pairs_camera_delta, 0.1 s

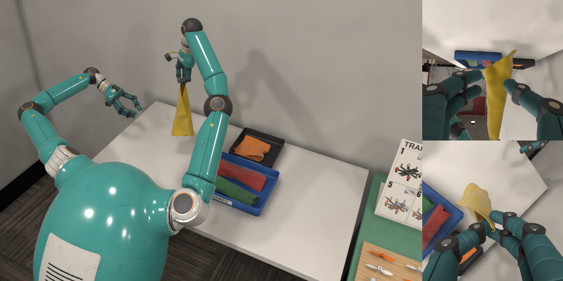R -108 -232 1548, -19 62 76, -36 -76 54, 0, tips 0 -6 146, 12 4 148, -12 -2 146. L -322 -128 1722, 78 62 4, 42 -57 71, 28, tips 0 23 146, 12 -22 147, -12 -22 147. Base. Camera 1163, 5 -77 -64

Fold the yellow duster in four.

R: position x=+1 y=+0 z=+0 rotation rx=-2.1 ry=+4.8 rz=+6.7 thumb thumb_x=+0 thumb_y=+27 thumb_z=-17 index index_x=+0 index_y=-24 index_z=-14 middle middle_x=+0 middle_y=-17 middle_z=-10 | L: position x=+0 y=+0 z=+0 grip=-1 thumb thumb_x=+0 thumb_y=+0 thumb_z=+0 index index_x=+0 index_y=+0 index_z=+0 middle middle_x=+0 middle_y=+0 middle_z=+0 | base forward=+0 left=+0 turn_left=+0.0
